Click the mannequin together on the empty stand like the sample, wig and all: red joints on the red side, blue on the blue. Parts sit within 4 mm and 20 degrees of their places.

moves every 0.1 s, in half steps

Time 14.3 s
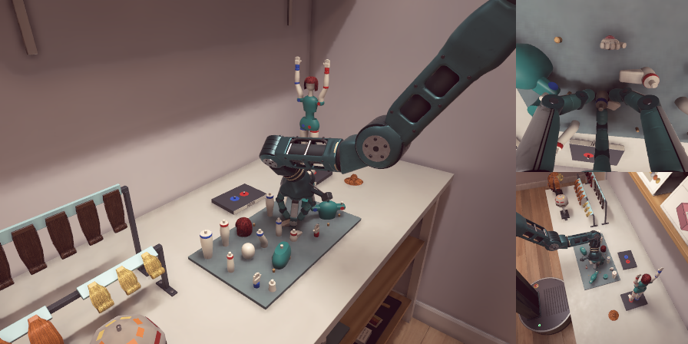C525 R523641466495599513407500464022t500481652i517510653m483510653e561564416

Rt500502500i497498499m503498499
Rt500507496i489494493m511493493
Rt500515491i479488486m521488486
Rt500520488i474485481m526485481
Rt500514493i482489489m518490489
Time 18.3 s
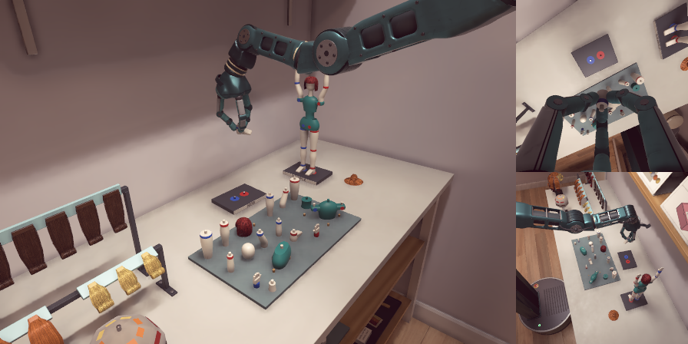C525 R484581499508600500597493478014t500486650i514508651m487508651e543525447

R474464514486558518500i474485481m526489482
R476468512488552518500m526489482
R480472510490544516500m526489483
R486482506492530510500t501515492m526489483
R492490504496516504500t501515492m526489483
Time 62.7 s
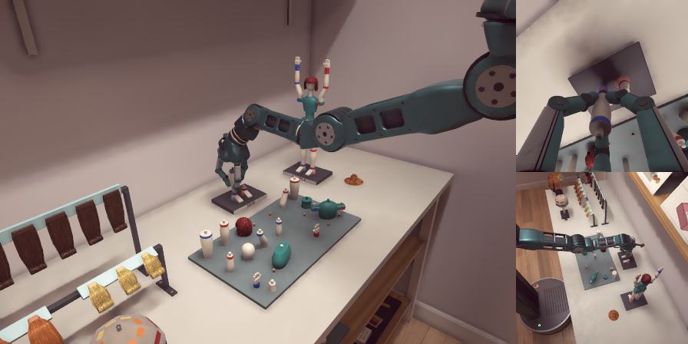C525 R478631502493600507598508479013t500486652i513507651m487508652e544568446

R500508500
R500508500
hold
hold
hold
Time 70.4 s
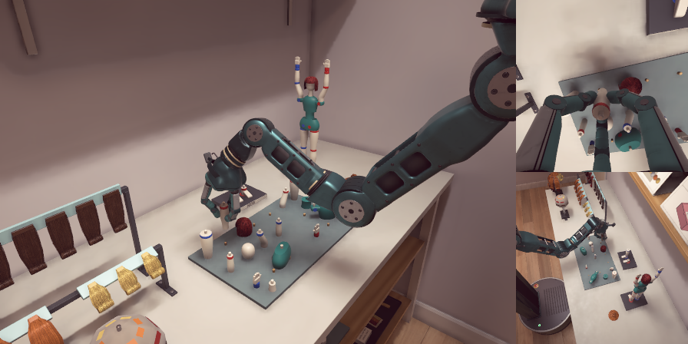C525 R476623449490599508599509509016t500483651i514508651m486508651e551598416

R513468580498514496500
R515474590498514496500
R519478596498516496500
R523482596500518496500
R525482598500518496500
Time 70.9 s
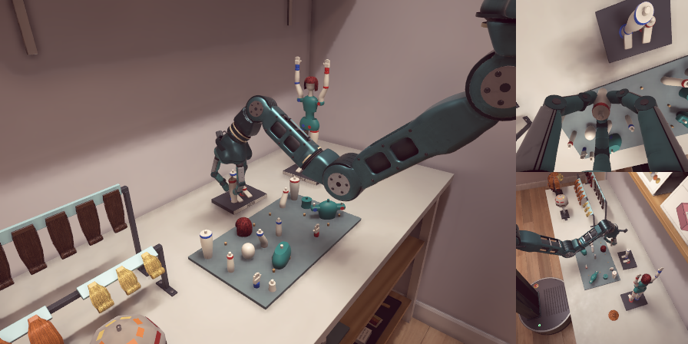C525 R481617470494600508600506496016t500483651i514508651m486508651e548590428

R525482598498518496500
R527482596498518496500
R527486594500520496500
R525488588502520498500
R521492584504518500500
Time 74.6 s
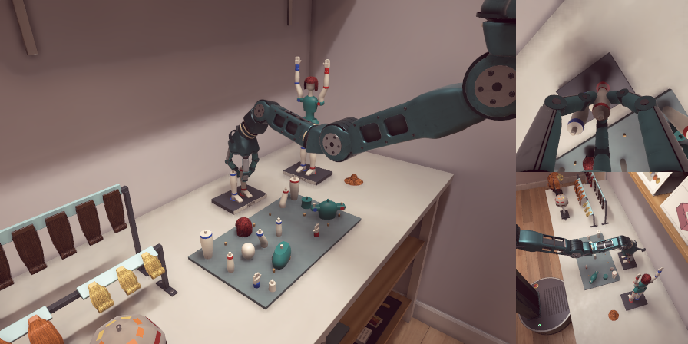C525 R486627509495599512594509466016t500483651i514508651m486508651e549574446

hold
hold
Rt500515492i481489489m519488488
Rt500505498i493496497m507496497
Rt500499500i501500500m499500500
Rt500499500
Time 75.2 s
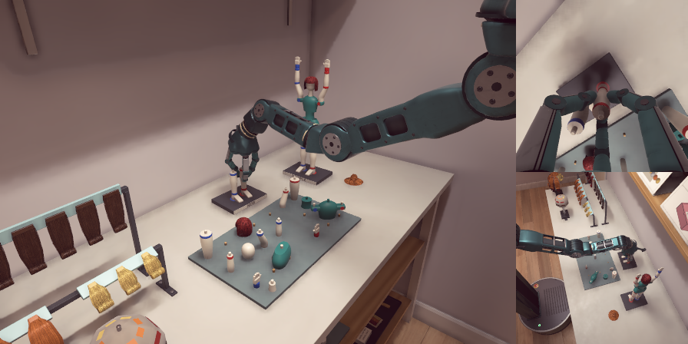C525 R486627509495599512594509466019t500482651i515509652m485509652e549574446

Rt500499499i501501499m499501499
R500498500t500498499i501501499m499501499
Rt500494500i506503500m495503499
Rt500489501i510506501m490506500
hold
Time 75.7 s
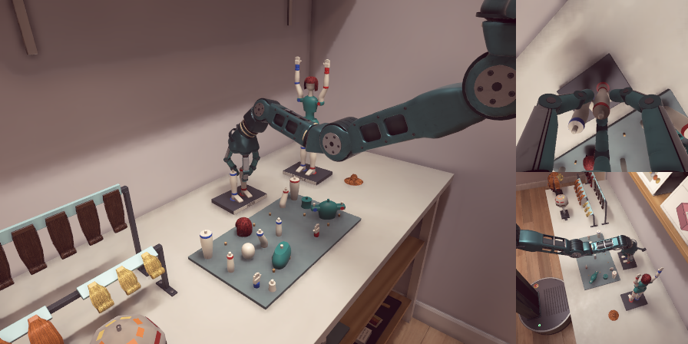C525 R486626509495599513594509466032t500475651i520512652m479512651e549574446

Rm494503501
R500498500t500498501
R500486500
R500470500
R500458500
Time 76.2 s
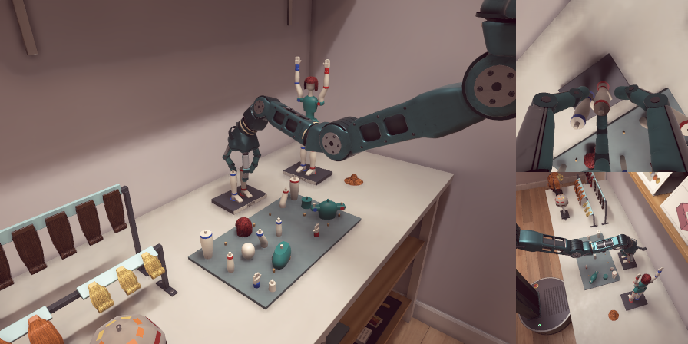C525 R486624509495599513594509466045t500470653i526515652m473516652e549574446

R500450498500498500500
R498444490498494500500
R494446478498486498500
R488458458496474496500
R482476440496464496500
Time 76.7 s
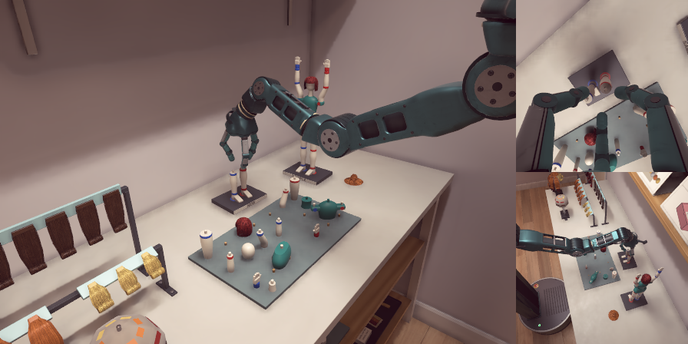C525 R485611505494599511597508476045t500470653i526515652m473516652e547572447

R478490426494456496500
R475498418494452498500
R473500416494450500500
R473502414496450502500
R475504414498450502500
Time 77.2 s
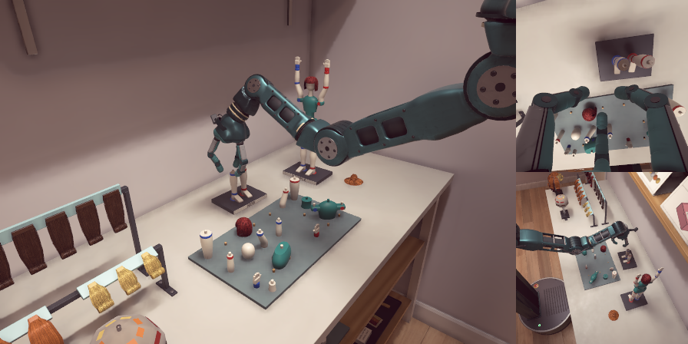C525 R478609484492600505598507518045t500470653i526515652m473516652e545575441

R475506410498450504500
R475506410496450506500
R477504410498450506500
R479506410498450508500
R479508410500450508500
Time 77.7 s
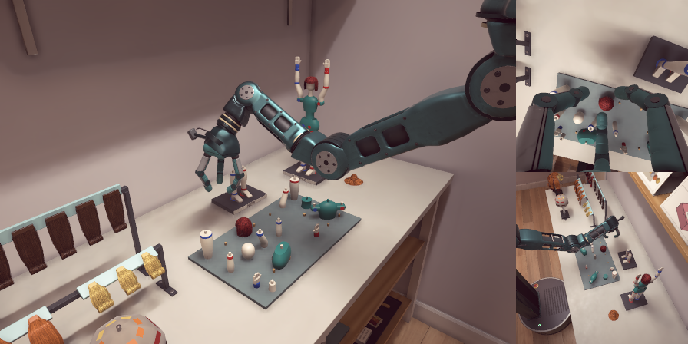C525 R472611460486599499580512559045t500470653i526515652m473516652e542580433

R481508412500452510500
R483510412500452510500
R485514418500456512500
R488518426500460512500
R490524442500468510500
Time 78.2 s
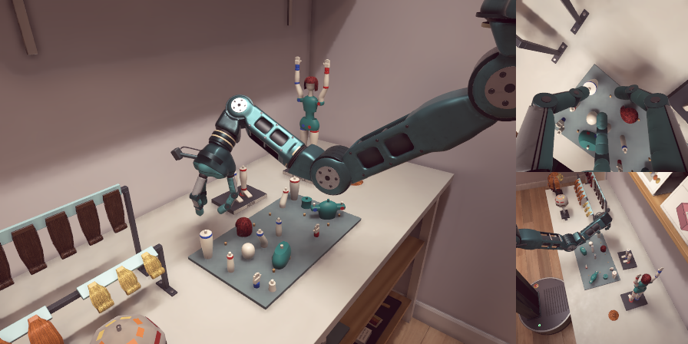C525 R467614438478597493548517586045t500470653i526515652m473516652e541585425

R492528458500476506500
R496534478
R500532492
R500522500
hold
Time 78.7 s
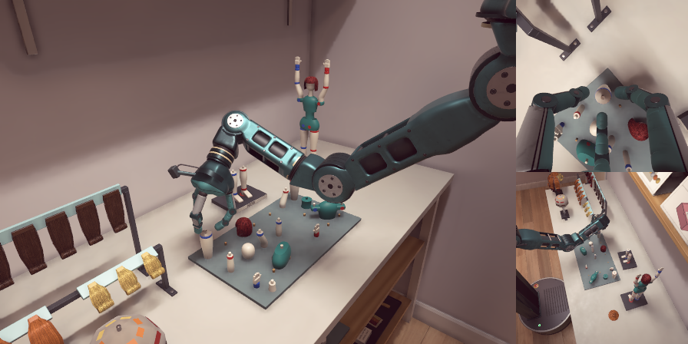C525 R466621432476597491538518591045t500470653i526515652m473516652e541587422

hold
hold
R500508500500500502500
R498520500
R498534500
R498542500
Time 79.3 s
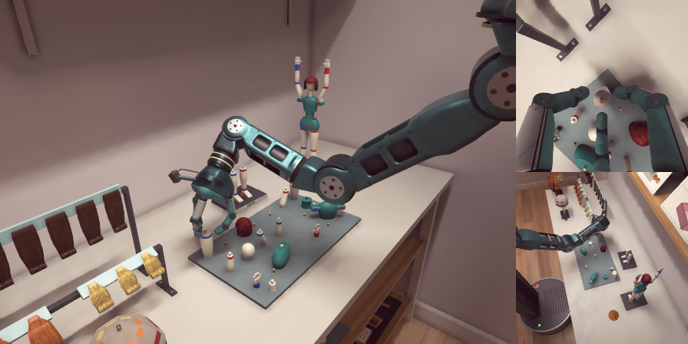C525 R465625433475596491538518591045t500470653i526515652m473516652e542588422

R500552500
R500554500
R502544500
R502528500
R500518500
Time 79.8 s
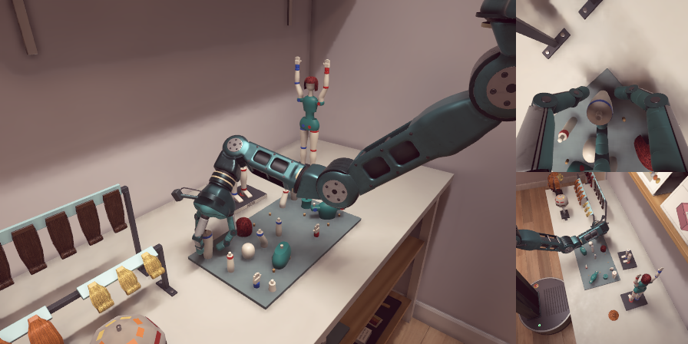C525 R466637433476596491538518591045t500470653i526515652m473516652e543590421

R500516500
R500510500
hold
hold
Rt500503500i498499500m502499500
Rt500509500i493496500m507496500
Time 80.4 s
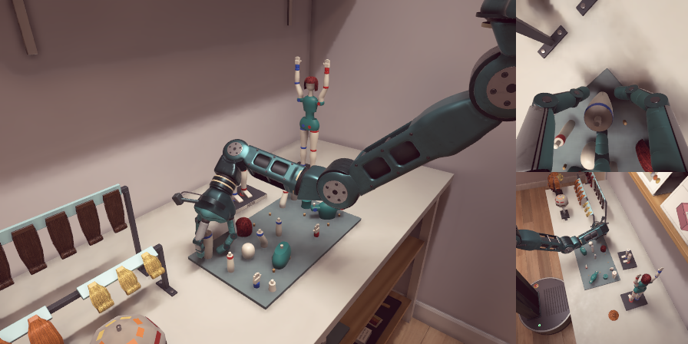C525 R466639433475596491538518591044t500470653i526515652m473515652e544590421

Rt500512500i490494500m510494500
Rt500508500i490494500m510494500
Rt500506500i496497500m505497500
Rt500501500m501499500
Rt500509496i491495495m510494495
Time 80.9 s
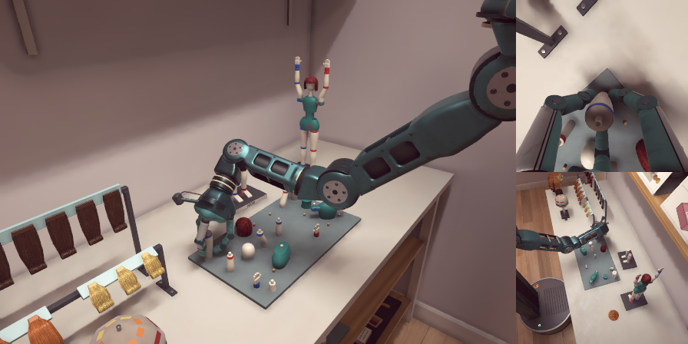C525 R466639432475596491538518591024t500480653i517510653m482511653e544590421

Rt500516492i482489489m519489489
R500498500t500517491i481489488m520488487
R500484500t500510495i488493494m513492493
R500468500i488493494
R500456504t500511495i487492493m514492492
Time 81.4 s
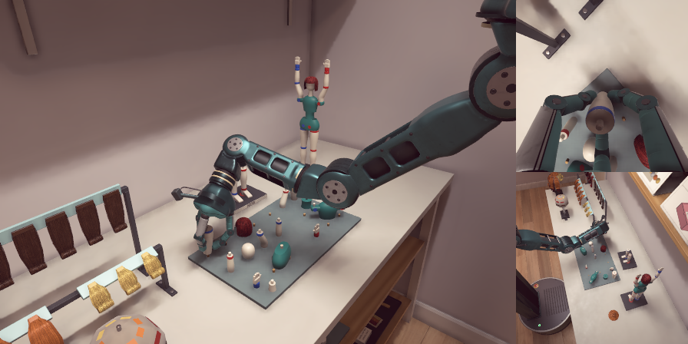C525 R466635433475596491538518591020t500482652i516509652m483510652e543590421

R500450512500504498500m515491492
R502448532500510498500
R504452552498518498500t500513493i484491491m517490490
R508456568498526498500t500515493i482490490m519489489
R509458578500530498500t500517492i480488488m521488487
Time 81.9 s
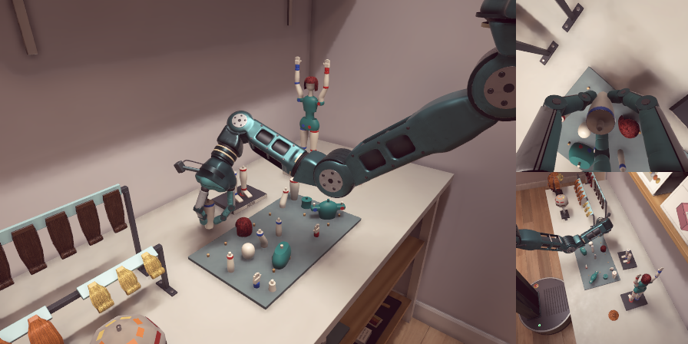C525 R467622444476597494551518584020t500483652i516509651m483510652e543586426

R511462584500532496500t500517491i479488487m522487486
R511464586500532496500
R513466588500534498500t500514493i483490490m519489489
R515466588502534500500t500511495i486492493m515491492
R515466588502536500500
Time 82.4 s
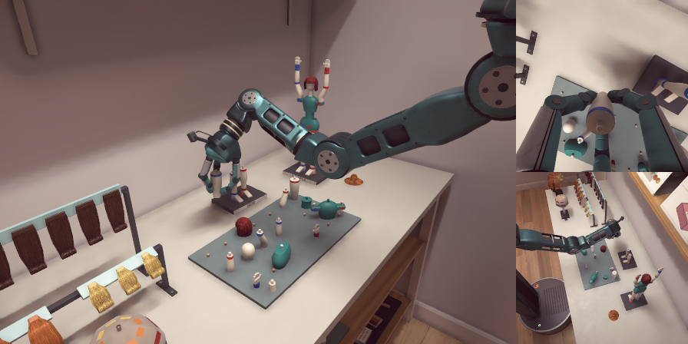C525 R470613467477597501574517565020t500482652i516509652m483510652e544580436

R515466586500536498500
R517468584500536498500i486492492
R517470582502536500500
R519472580502536500500
R519474578502534500500
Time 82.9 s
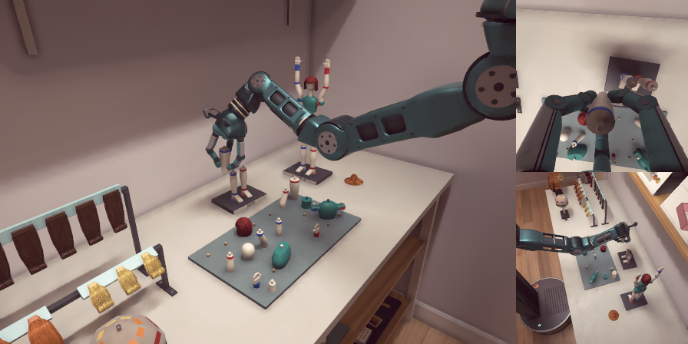C525 R475605489479598508591516537020t500482652i516509652m483510652e546573444

R518482570502532500500
R516492560504528500500
R512504544502522500500
R508514530502514502500
R504524516
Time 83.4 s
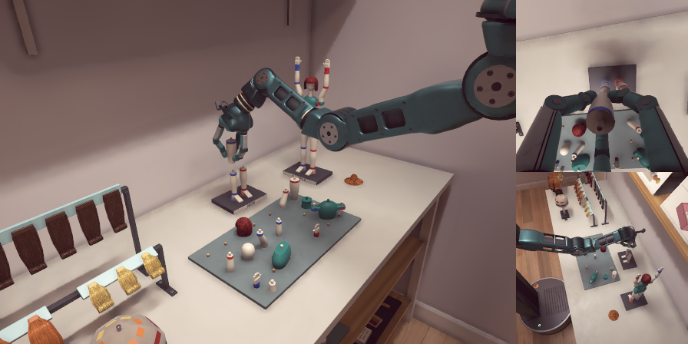C525 R478605502481597513597517519020t500482652i516509652m483510652e548569449

R500528504502502500500
R500518498
R498506498
hold
hold
R502504500498500496500
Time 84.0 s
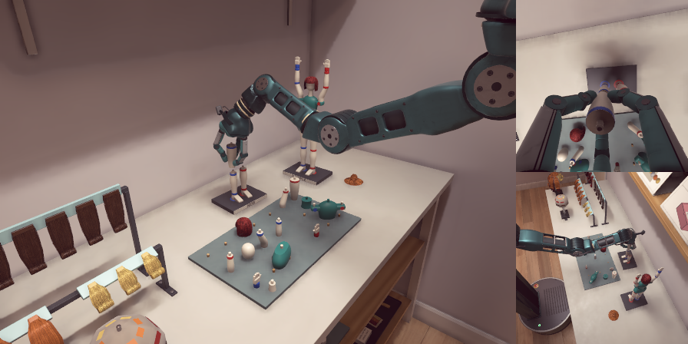C525 R478609502481597514597516519020t500482652i516509652m483510652e548570448

R502510502496500492500
R500512500496500494500
R500510500
R500508500
R502506500
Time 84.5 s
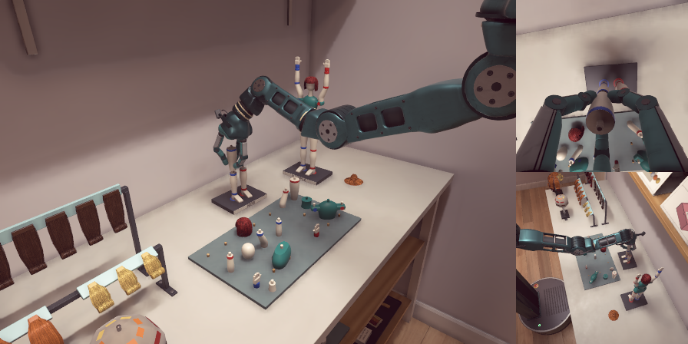C525 R478611502485598512597513518020t500482652i516509652m483510652e547568449

R502508500
R500508500
hold
hold
hold
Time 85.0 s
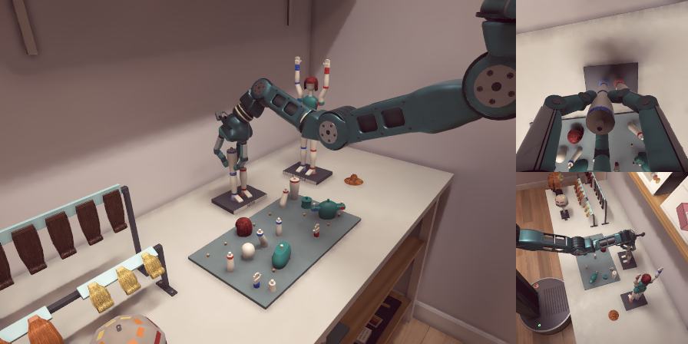C525 R479613502485598512597513518020t500482652i516509652m483510652e547568449

R500508500
R500516500
R500518500
R502520500t500513494i484491492m518489490
R502520500t500515493i482490490m520488488
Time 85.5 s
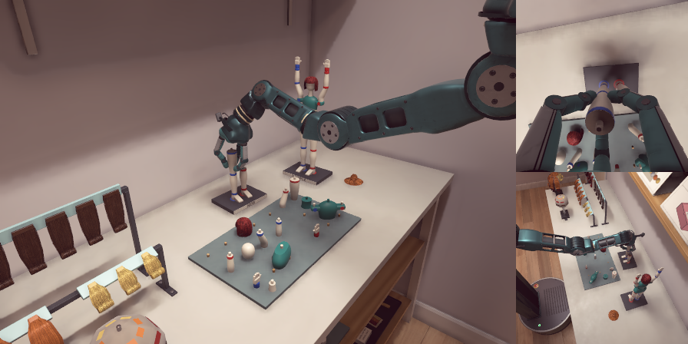C525 R479614502484598512597514518020t500483652i515509651m483510652e547568449

R500520500t500518491i479488488m523487486
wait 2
R500506500
R500494500
R500492502
Rt500515493i482490490m520488488
